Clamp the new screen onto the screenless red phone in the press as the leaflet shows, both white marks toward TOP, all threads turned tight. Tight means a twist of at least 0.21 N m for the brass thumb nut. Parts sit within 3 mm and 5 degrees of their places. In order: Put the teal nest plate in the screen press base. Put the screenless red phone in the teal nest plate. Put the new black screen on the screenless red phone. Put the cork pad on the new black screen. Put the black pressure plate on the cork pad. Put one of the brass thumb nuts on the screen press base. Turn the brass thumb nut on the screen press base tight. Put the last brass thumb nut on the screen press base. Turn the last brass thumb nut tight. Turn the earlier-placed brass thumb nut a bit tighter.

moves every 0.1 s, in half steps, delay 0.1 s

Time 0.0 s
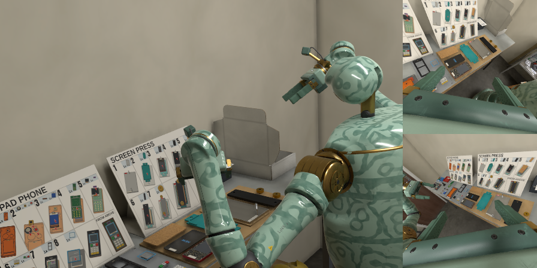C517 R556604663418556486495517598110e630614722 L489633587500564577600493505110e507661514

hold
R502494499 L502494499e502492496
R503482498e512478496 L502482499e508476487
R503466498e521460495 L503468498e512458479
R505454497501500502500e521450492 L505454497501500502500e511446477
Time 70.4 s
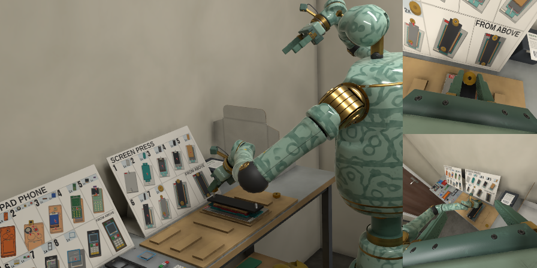C517 R567575723420556478486518597110e645583785 L492692706449574543564500577029e523645611

L500510500
L500510500
L500510500
L502510499
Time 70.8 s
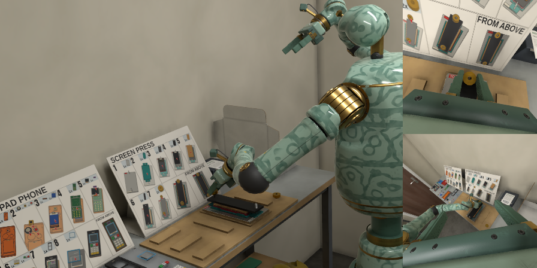C517 R567575723420556478486518597110e645583785 L491695706449574543564500577029e523645611

L502508499
L502504499
hold
hold
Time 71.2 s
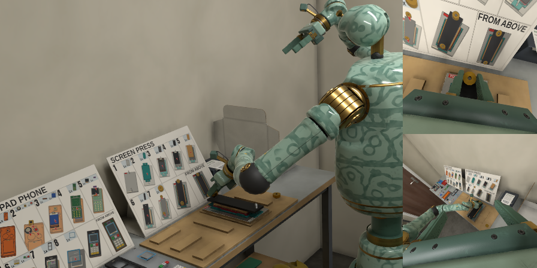C517 R567575723420556478486518597110e645583785 L491696706448574543564500577029e524646611

L502502499499500498510
L502500499498498497500
L500498500495494491500
L500500500490490483500
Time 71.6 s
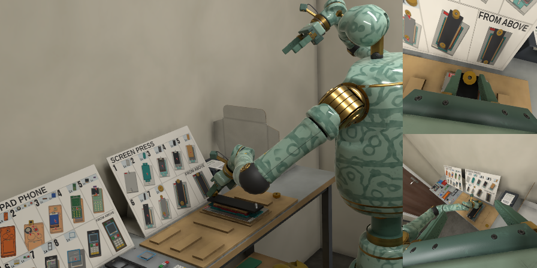C517 R567575723420556478486518597110e645583785 L492696706449575542563499577039e524646611

L501502497487488477500
L502502499487486473500
L501502497486484471500
L503502498484484472500
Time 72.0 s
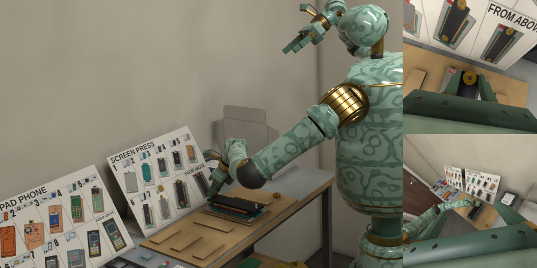C517 R567575723420556478486518597110e645583785 L491697706460587530555496583039e522644617

L503502498485486474500
L503500498485486474500
L503500498484484472500
L503500498484484472500
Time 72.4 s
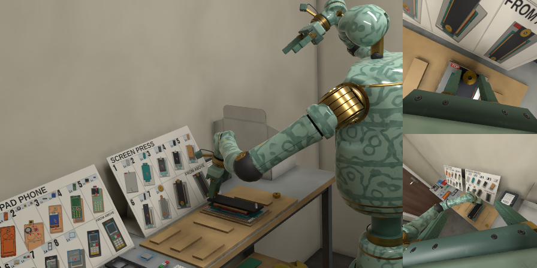C517 R567575723420556478486518597110e645583785 L492697706476596516544496590039e521642625

L503500498485486474500
L503498498487488477500
L504498500488488479500
L503498498490490483500
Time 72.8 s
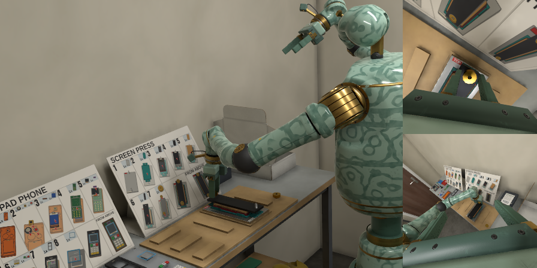C517 R567575723420556478486518597110e645583785 L492697705494600503534499594039e520639635

L502498499497494490500
hold
L502500499500500500500
hold
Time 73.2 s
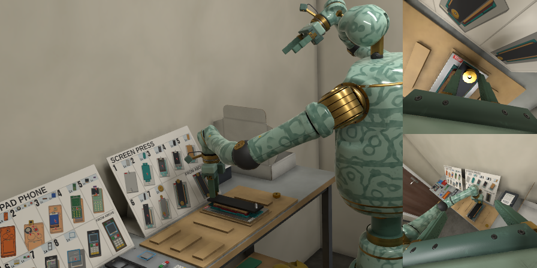C517 R567575723420556478486518597110e645583785 L493697705501600501530499595039e521637639

L500498500500502500485
L500498500500506500500
L500498500500516500500
L500498500500544500500
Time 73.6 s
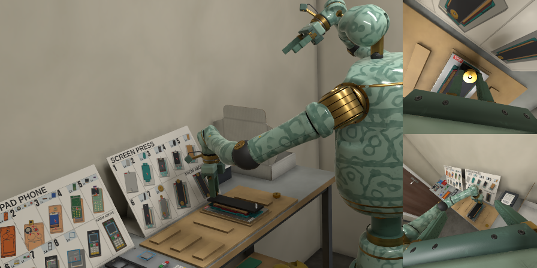C517 R567575723420556478486518597110e645583785 L493697705501600500534500594028e521637639

L500498500501570502494
L500498500501582502500
L500498500500584500500
L500498500500584500500
